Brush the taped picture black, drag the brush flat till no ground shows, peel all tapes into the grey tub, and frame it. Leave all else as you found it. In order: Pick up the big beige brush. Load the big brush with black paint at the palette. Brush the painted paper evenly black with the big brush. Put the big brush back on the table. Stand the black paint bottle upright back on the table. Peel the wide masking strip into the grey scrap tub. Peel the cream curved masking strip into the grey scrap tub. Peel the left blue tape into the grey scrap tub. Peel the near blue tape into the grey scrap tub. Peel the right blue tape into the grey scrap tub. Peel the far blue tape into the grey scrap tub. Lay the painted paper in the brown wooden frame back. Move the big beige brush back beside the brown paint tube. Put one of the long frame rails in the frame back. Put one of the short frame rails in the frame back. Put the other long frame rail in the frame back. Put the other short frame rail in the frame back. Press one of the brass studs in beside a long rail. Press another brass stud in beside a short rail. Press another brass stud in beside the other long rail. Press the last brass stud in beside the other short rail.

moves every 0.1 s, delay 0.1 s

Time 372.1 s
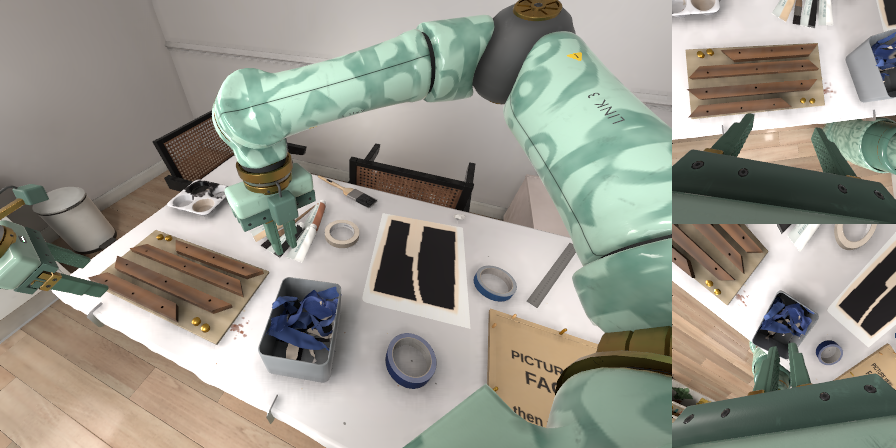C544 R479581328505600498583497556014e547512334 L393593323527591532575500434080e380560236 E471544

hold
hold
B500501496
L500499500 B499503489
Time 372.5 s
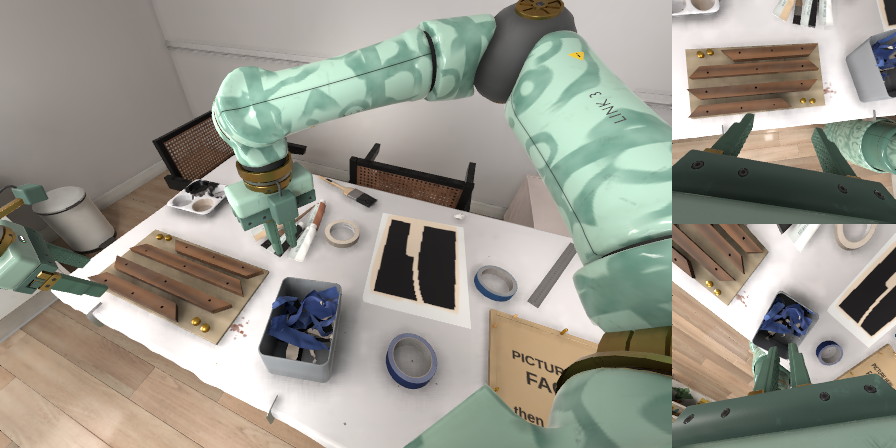C544 R479581328505600498583497556014e547512334 L393593323527591532575500434080e380560236 E471544

B499506481
B499508473
B498510465
B498512459
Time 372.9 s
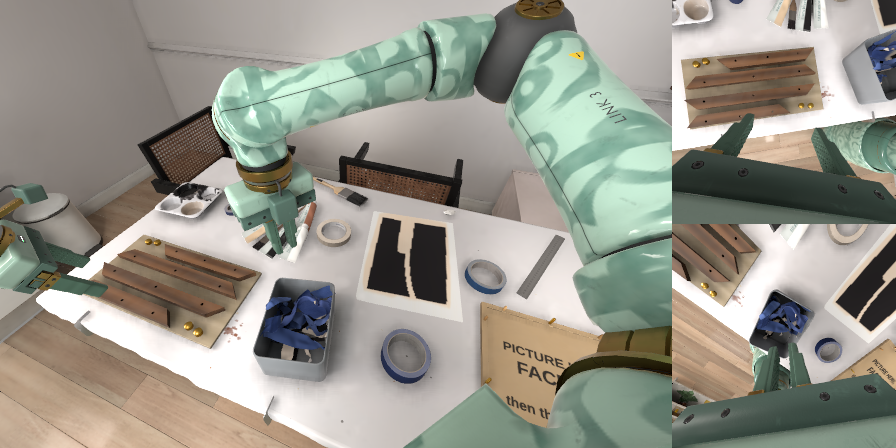C544 R479581328505600498583497556014e549512333 L393593323527591532575500434080e380560237 E471544

B498514452
B498516446
B497518440
B497519435
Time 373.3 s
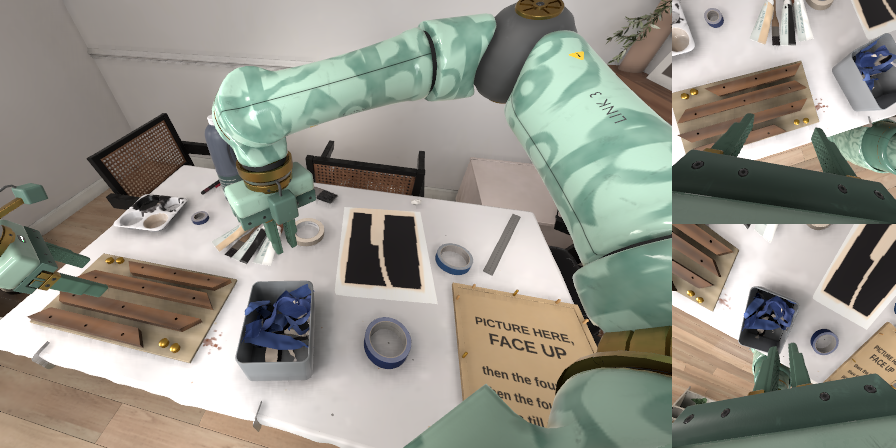C544 R479581328505600498583497556014e547512334 L393593323527591532575500434080e380560236 E471544

B497520430
B498521427
B498522424
B497523422
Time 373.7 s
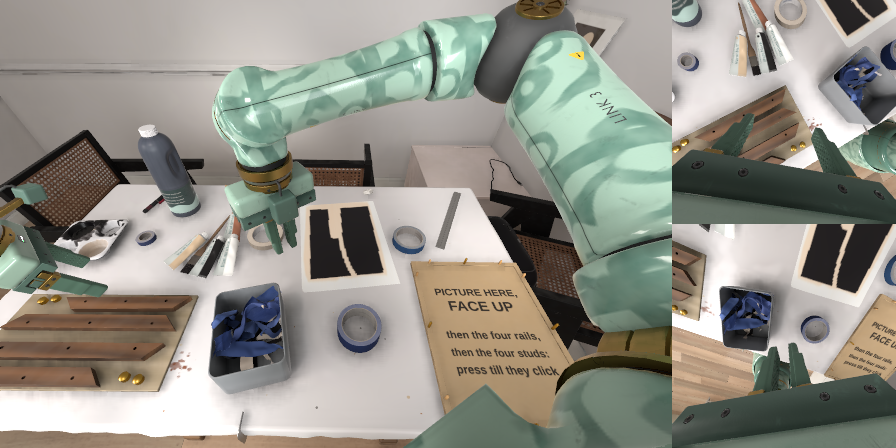C544 R479581328505600498583497556014e547512334 L393593323527591532575500434080e380560236 E471544

B497524420
B497524419
B497524419
B497523420
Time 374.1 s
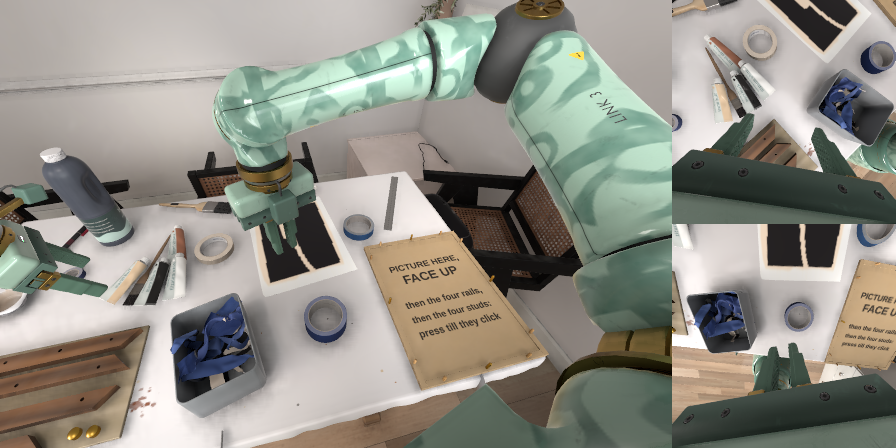C544 R479581328505600498583497556014e547512334 L393593323527591531575500434080e380560236 E471544

B497523421
B497522424
B497522426
B497520431
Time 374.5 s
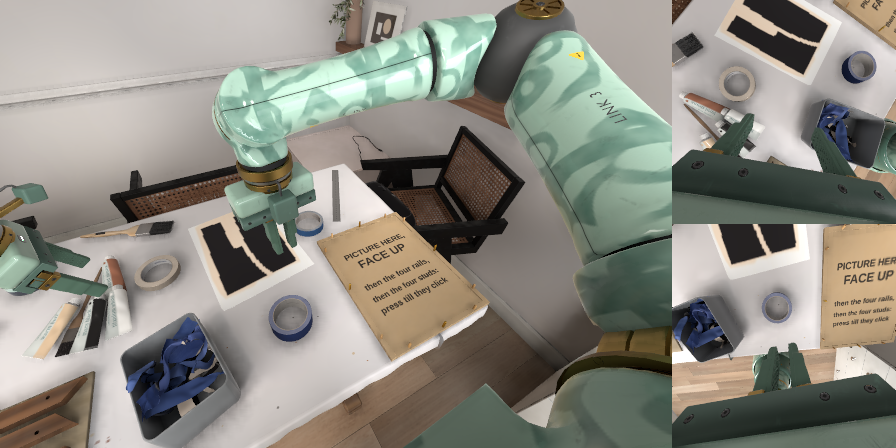C544 R479581328505600498583497556014e549512332 L393593323527591531575500434080e380560238 E471544

B498519436
B498518440
B498516445
B498514452
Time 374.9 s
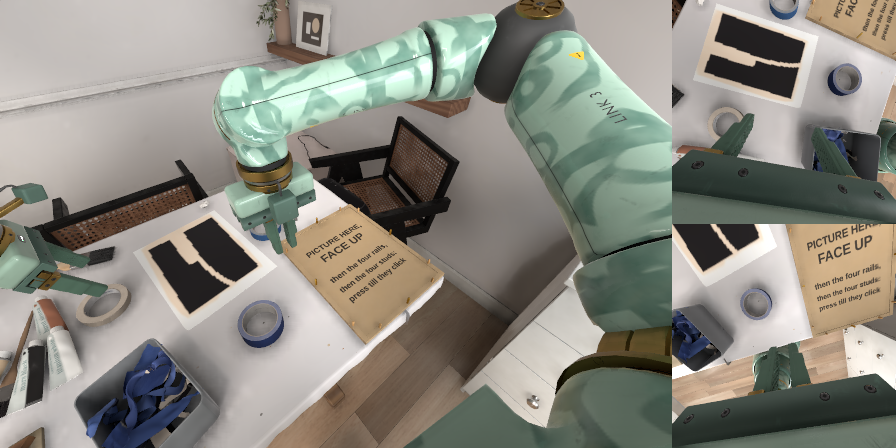C544 R479581328505600498583497556014e547512334 L393593323527591531575500434080e380560236 E471544

B498512458
B498510465
B499508473
B499506481
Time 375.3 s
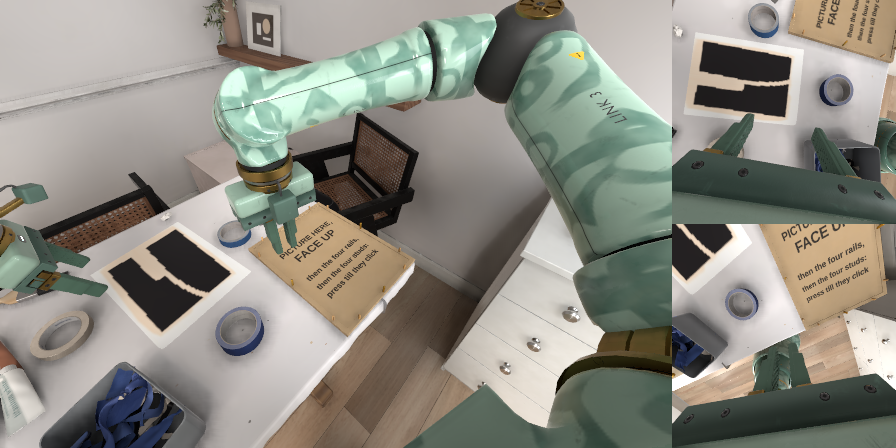C544 R479581328505600498583497556014e547512334 L393593323527591531575500434080e380560236 E471544

B499503488
hold
hold
hold
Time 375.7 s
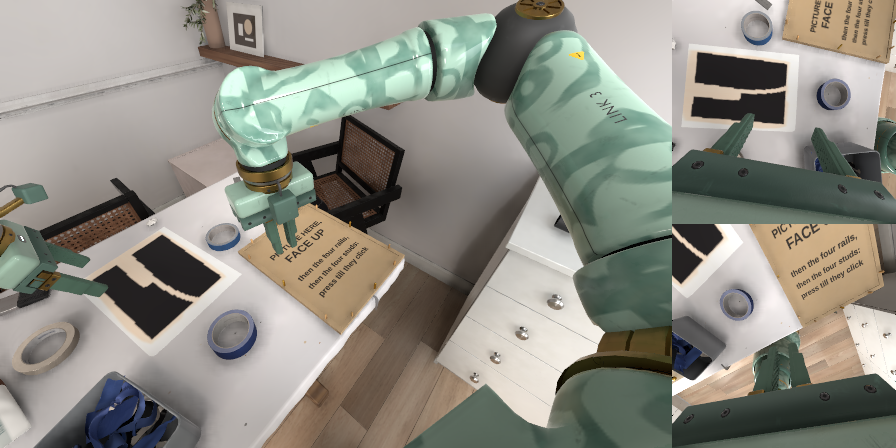C544 R479581328505600498583497556014e547512334 L393593323527591532575500434080e380560236 E471544

R499499499499498499509 L499503500
R495498499496490495500 L495520501500498500500
R490496500493480492508 L490540502500496500500
R488495501492475492500 L487549503500495500500
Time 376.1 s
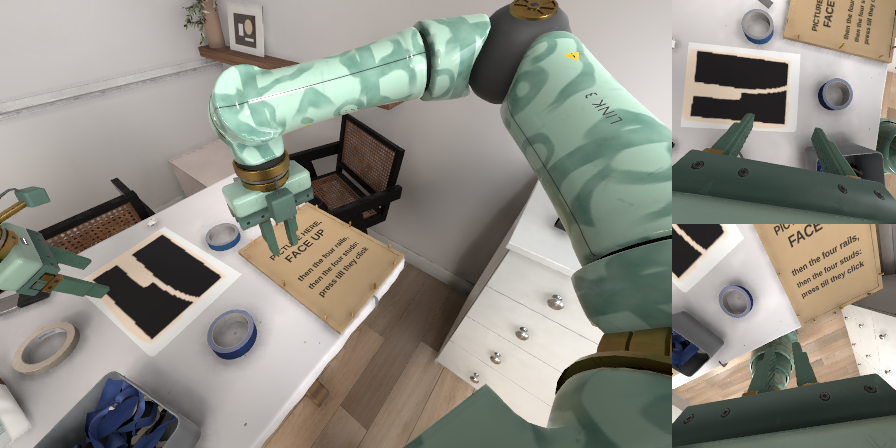C544 R478580328508600496579496562023e544512334 L392596324527591532576500435080e380562236 E471544

R489495502492474495509 L487549503500495500500
R492495504491473499500 L488548502501495500500
R494495505491473502509 L488548503501495501500
R494496506492474504500 L487548503500495501500
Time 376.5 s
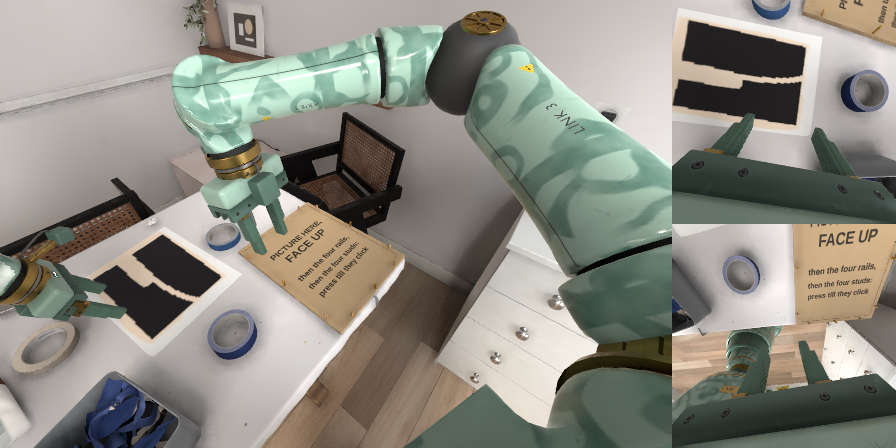C544 R473578329520597487543503590050e534517333 L385621325525591534581500442080e386573236 E471544

R494496507493474507500 L488545502500495500500
R494497507493475510500 L493527501
R495497508493476512500
R496498509494476513500 L500499500
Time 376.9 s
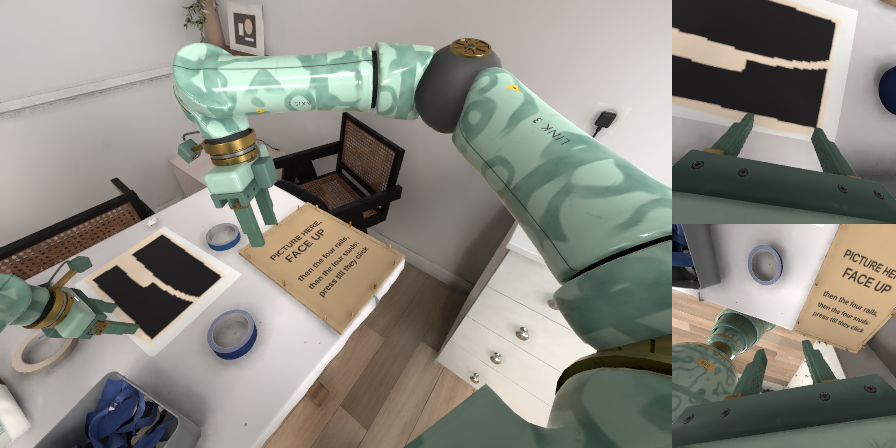C544 R470577332516597483509516598050e534522334 L381636326523591535584499446080e391576239 E471544

R496500509495477515500
R495502510496478517500
R494503511497479518500
R493505511498480519500
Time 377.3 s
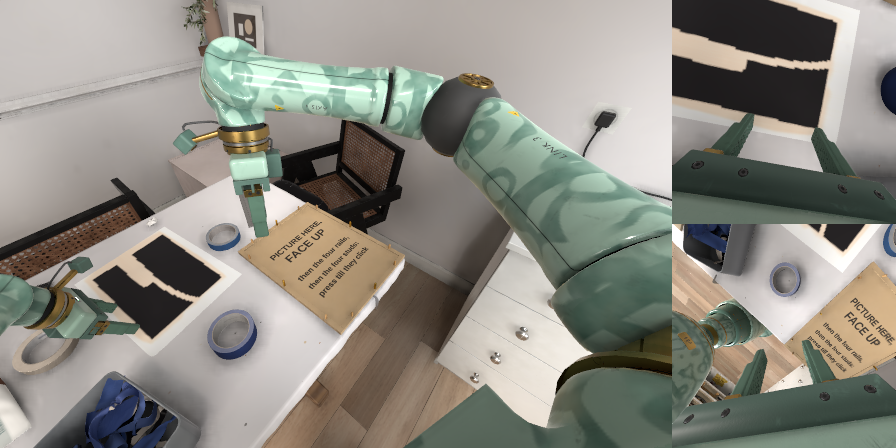C544 R468577336500597478470521593050e539531336 L381636327523591536584500446080e391576239 E471544

R492508512499480520500
R491511514501481521500
R489514515503483522500
R487519516506484522500
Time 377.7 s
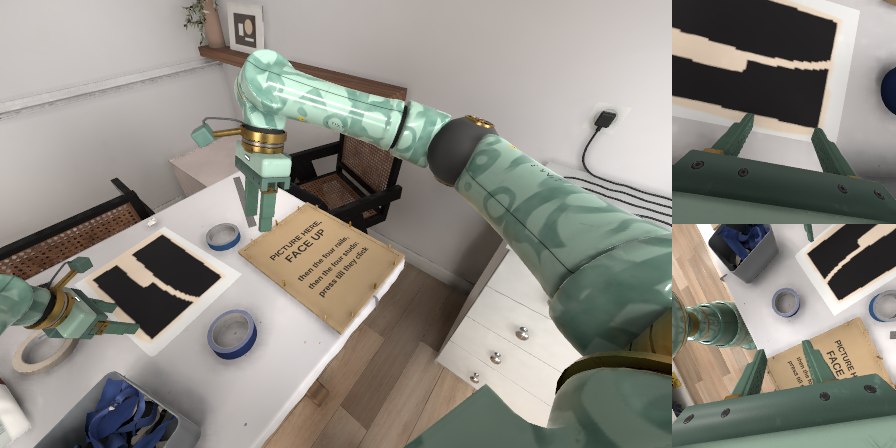C544 R464581342479594473438509578050e544544337 L381636327523591536584500446080e391576239 E471544

R484524517509485523500
R479532519512488522500
R474539520516490521500
R470545521520494517500
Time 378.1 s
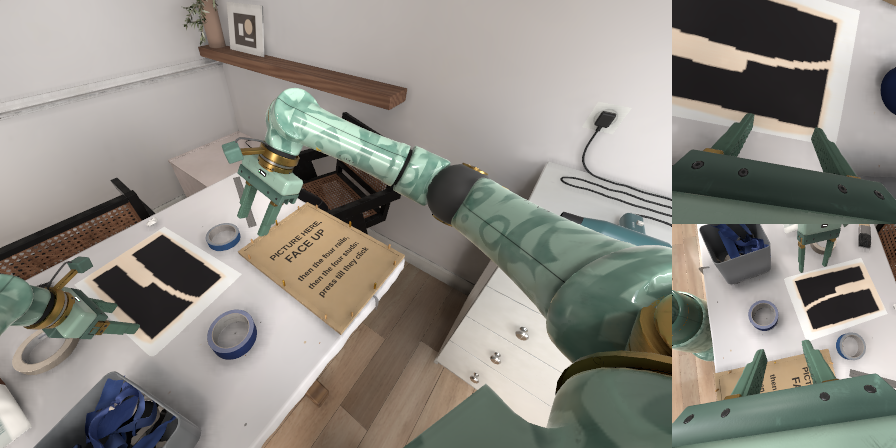C544 R456594351452585478424473559050e545565331 L381636327523591536584500446080e390576239 E471544

R468549521523498513500
R468550519524501509500
R468551517524503504500
R467551516523505500500
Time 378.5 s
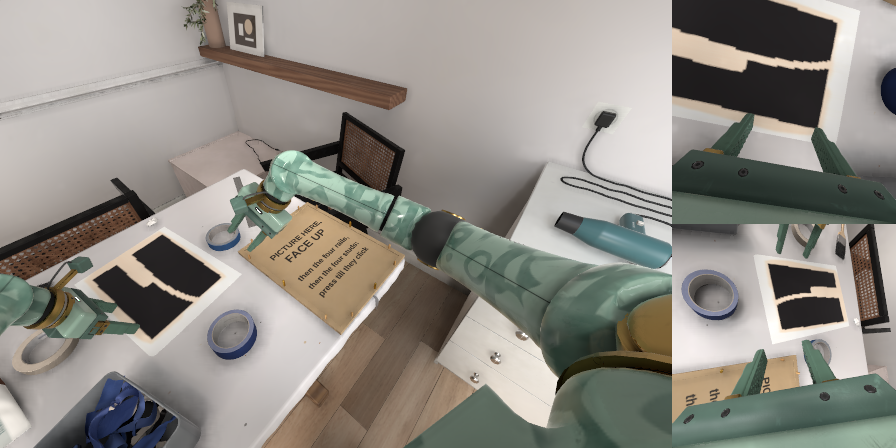C544 R444613359439580499428446544050e540576325 L381636327523591536584500446080e391576239 E471544

R469546514521506498500
R481528507514505499500
R493508501506502500500
hold
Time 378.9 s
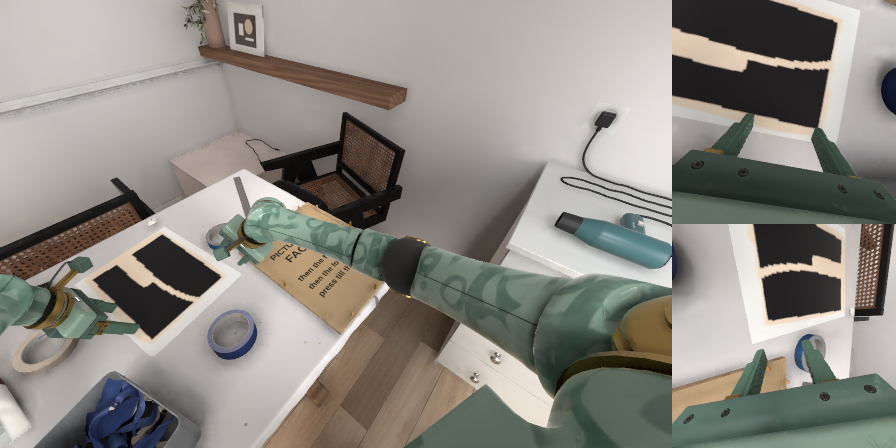C544 R433632365441577525430436531050e529581318 L381636327523591536584500446080e391576239 E471544

hold
hold
hold
L501513501
